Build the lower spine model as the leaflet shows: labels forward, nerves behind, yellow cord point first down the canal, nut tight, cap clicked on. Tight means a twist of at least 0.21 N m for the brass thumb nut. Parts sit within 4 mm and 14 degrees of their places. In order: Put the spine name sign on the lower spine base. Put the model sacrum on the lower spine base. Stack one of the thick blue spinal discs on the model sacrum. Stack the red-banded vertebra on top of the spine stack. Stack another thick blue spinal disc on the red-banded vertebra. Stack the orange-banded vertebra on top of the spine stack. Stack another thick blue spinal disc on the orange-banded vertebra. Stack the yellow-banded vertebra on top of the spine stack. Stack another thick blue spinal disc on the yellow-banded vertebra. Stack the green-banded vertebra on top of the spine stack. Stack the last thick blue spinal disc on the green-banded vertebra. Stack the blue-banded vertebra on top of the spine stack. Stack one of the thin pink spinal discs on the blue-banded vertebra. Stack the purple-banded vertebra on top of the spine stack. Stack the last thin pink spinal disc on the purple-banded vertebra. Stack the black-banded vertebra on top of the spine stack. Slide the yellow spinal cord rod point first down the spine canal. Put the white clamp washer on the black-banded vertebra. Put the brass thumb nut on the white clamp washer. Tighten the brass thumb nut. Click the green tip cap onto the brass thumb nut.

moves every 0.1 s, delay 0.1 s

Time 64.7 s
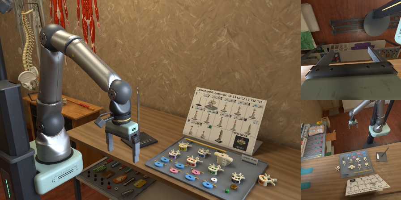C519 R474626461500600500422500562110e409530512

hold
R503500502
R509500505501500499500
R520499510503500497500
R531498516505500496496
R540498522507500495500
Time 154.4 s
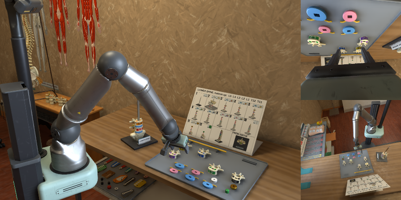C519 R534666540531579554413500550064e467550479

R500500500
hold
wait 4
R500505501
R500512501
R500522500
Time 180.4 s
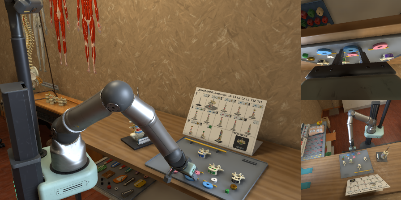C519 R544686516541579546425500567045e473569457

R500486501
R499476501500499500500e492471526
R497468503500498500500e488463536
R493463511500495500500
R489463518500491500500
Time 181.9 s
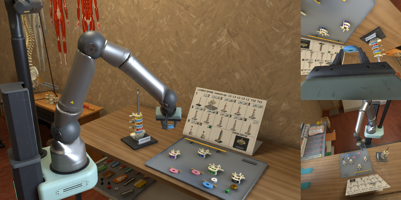C519 R520635552506579561400501509045e448535496

R476467533500482501500
R477466532500483500500
R477466533501483500500
R477467532501482501500
R477467532500482501500
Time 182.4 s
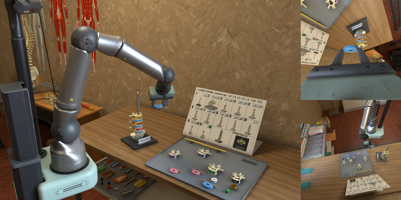C519 R507617570485579559403500475045e440531503

R477467532500483500500
R476469534501484500500
R475474535501485500500
R474481538500488500500
R473488541500492500500
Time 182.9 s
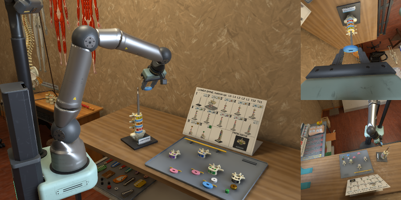C519 R492600591467579551416500445045e440531509

R475495539
R478500535501499500500
R485501525
R491501515
R496501507
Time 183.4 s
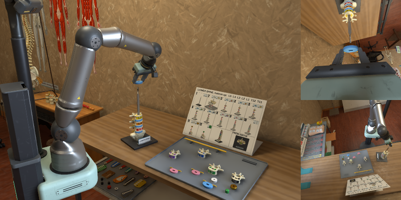C519 R482599606465579550418501442045e441532513

hold
R500500500
hold
hold
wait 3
R500505499500500501500
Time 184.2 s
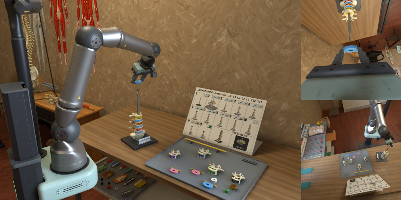C519 R481599608465579551418501442045e442532513

R500511499500499501500
R500513500
R500512500
R500509500
R500506500
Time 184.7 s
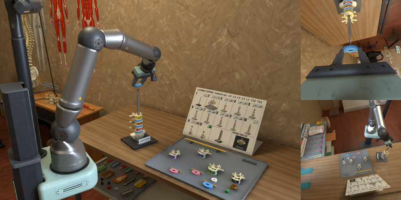C519 R481604607464579550419500442045e444532514

R500503500
hold
hold
R500506500
R500513500
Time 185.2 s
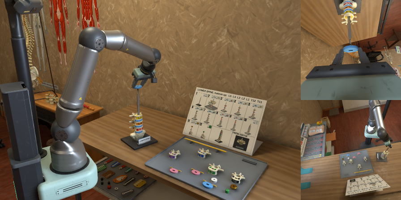C519 R481606607464579550419500442045e445533514

R500523500
R500532500
R500539500
R500540500
R500540499
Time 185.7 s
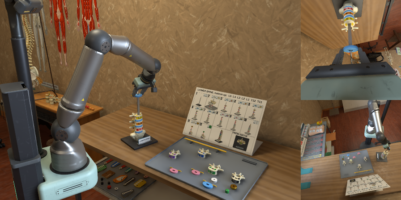C519 R481620608464578550419500441045e451535514

R500540499
R501537500
R501532500
R500524499
R500515499
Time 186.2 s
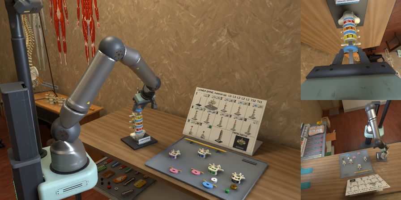C519 R481641608464578550419500442045e463542516

R500507500
hold
hold
R500501500499500500518
hold
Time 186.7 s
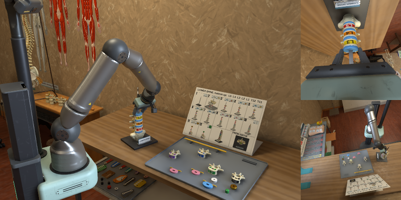C519 R481645607464579550419500442045e465544516

hold
hold
hold
hold
R504498494
R509496487
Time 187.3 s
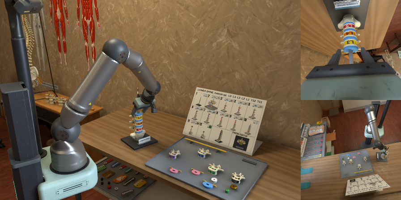C519 R481645607464579550419500442063e465544517

R516494478
R522494471500501500500
R528496466500505500500
R532500466500509500500
R535505468500514500500
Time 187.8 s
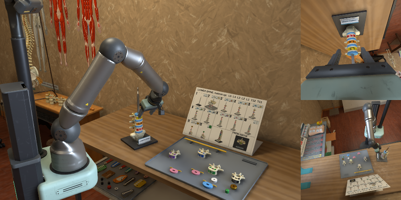C519 R493642593467579552416500446063e464542510

R537510470500517500500
R537511471500518500500
R537511471500519500500
R536511471500519500500
R537511471500519500500
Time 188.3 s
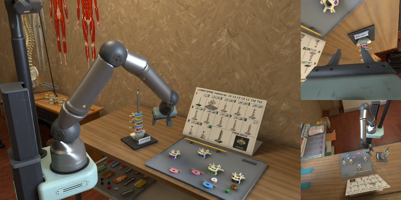C519 R515648574487579560402500480063e466544499

R537511471500519500500
R537511470500518499497
R537511470500518499500
R537511470500519500500
R537511470500519500500
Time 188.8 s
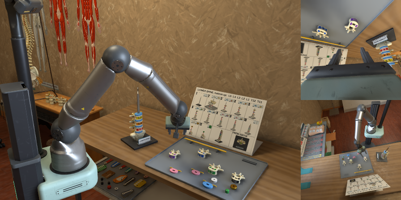C519 R534654559507579561401500512060e469547494

R537511469500519500500
R537510469499519500500
R536511469499518500500
R536511469500518499500
R537511468500519499500
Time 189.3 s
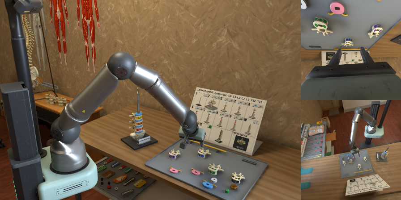C519 R554660542528579555411499546060e474552489

R536510469500519500500
R532509473500517500500
R524507479500512500500
R515504486500508499500
R507502494
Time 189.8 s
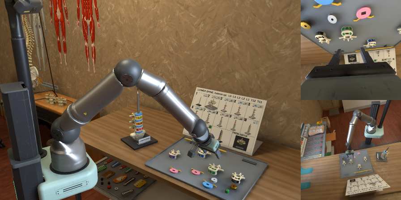C519 R571665528542579545428499570060e479558487

R502501498499501500500
hold
R500500500500500500500
hold
hold
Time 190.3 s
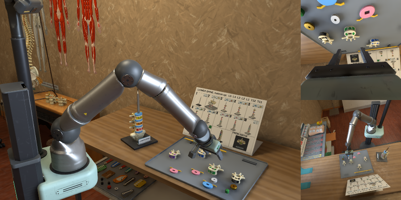C519 R572665527544579543430500571060e480559487

hold
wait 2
R499505501
R499512501
R500522500
R500529500
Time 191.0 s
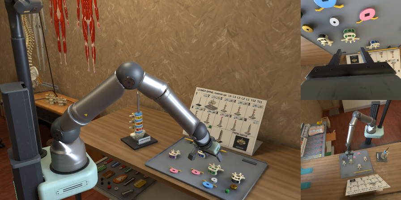C519 R572671527544579543430500571060e482562485

R500532500
R500530501
R500523500
R500515500
R500507500
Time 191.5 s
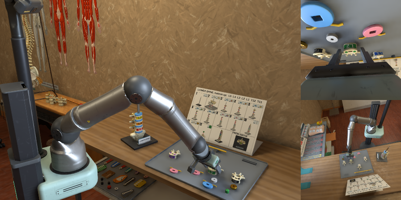C519 R572684527544579543430500571060e488572479

hold
R500500500
hold
R500500500500499500477
hold
hold
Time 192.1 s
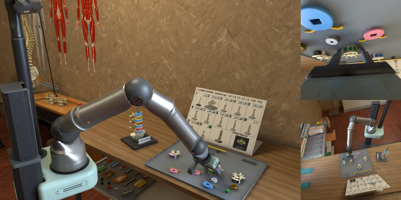C519 R572685527543579544429500571042e488573479

hold
hold
R500500500500500500492
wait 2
R500493500
R500485500
R498475501
R496467504500498500500
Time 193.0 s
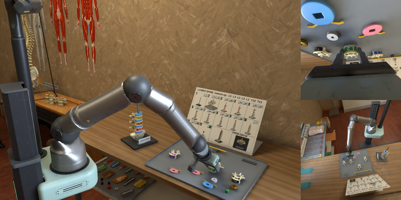C519 R571681527543579544429500571042e487570480

R489462511500494500500e482470518
R482462518500490500500
R475463524500486500500
R469466528500483500500
R467467530500481500500
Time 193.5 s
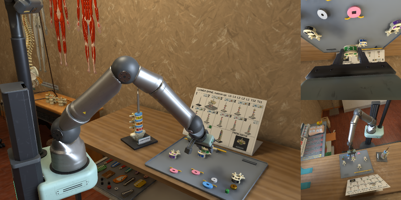C519 R562660536536579550418500557042e477555488

R467467530500481500500
R466467531500482501500
R467467531500482501500
R467467530500481500500
R466467529500481500500
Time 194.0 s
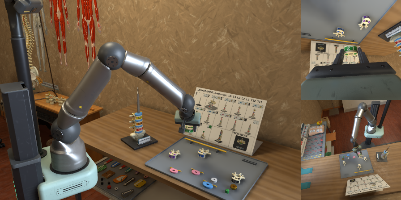C519 R544642553516579559403500526042e465544494

R466467530501481501500
R467467530501482501500
R467467529500482500500
R467467529500481500500
R467467529500481500500
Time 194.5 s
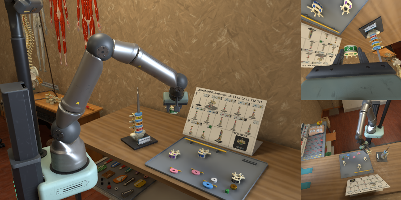C519 R525623569495579561400501491042e455537500

R467467528500482501500
R467467528500482501500
R468468528501482500500
R466469529501483500500
R464472530500485500500
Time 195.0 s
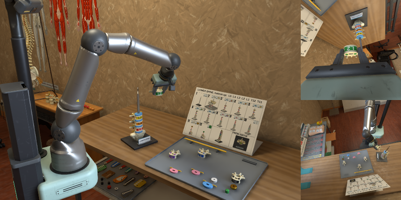C519 R507605585474579556410500457042e448534506

R463480533500488501500
R463487534500491501500
R465494533501495500500
R468500530501498500500
R476502521
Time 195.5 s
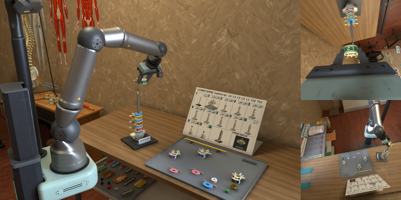C519 R487597603465579550418500442042e444532512

R486501513
R494500506
hold
R500500500
hold
hold
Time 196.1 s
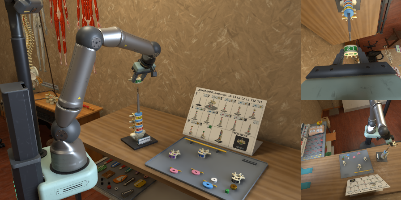C519 R481598608464579550419500442042e442532513

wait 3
R500506499
R501512499
R501513500499500500500
R500512500
R500509500
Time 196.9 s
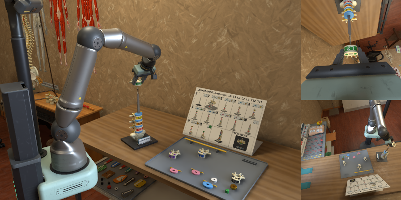C519 R481602607464579550419500442042e443532514

R500506500
hold
R500501500
R500500500
hold
R500500500
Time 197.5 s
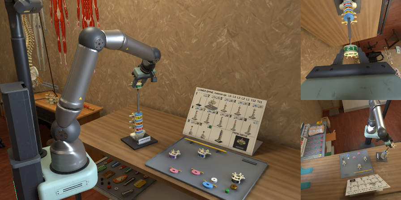C519 R481605607464579550419500442042e444533514

R500505500
R500511500
R500521500
R500530500
R500536500
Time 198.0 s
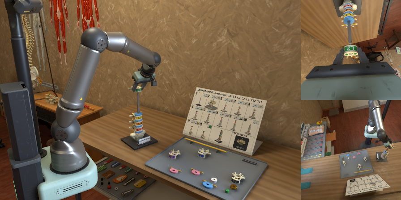C519 R481614608464579550419500442042e448534514

R500538500
R500539499
R500538499
R500535500
R500530500
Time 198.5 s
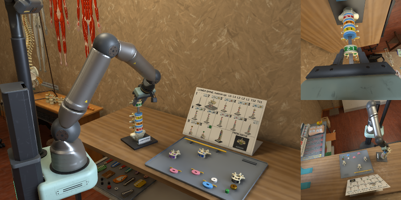C519 R481635608464579550419500442042e459540515

R500522500
R500514500
R500506500
hold
hold
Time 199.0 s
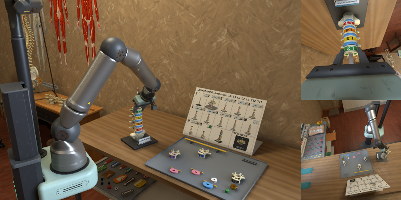C519 R481642608464579550419500442042e463542516

R500501500500500500517
hold
R500500500
hold
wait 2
R504498494
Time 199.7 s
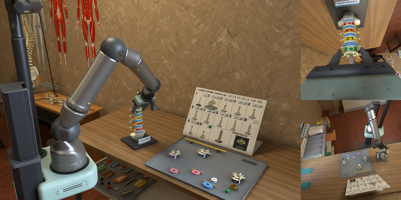C519 R481642608464579550419500442059e463542516

R509497487
R516494478
R522493471500501500500
R526496465500504500500
R528501462500508500500
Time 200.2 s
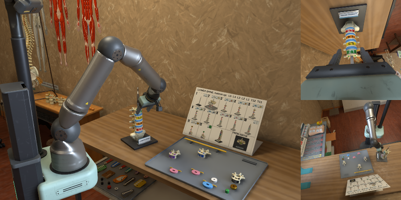C519 R489639597465579551418500443059e462541511

R530506461500513500500
R532511460500516500500
R533513459500518500500
R533513459500519500500
R532513458500519500500
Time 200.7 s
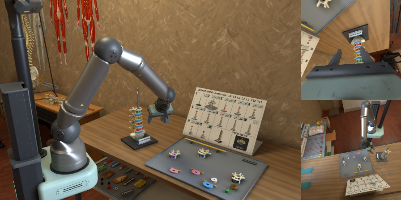C519 R506644574481579558405500468059e461540501

R533514459500518500503
R533513458499518500500
R533513458499518500500
R533513458500519500500
R533513458500519500500
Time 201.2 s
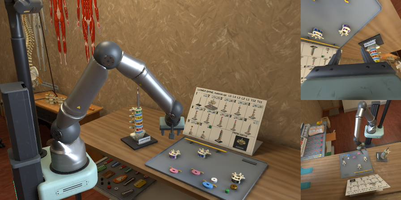C519 R527652549504579561400500507062e463544489

R533513458500518499500
R533513457500518499500
R532513457500519500500
R533513457499519500500
R533513457499519500500
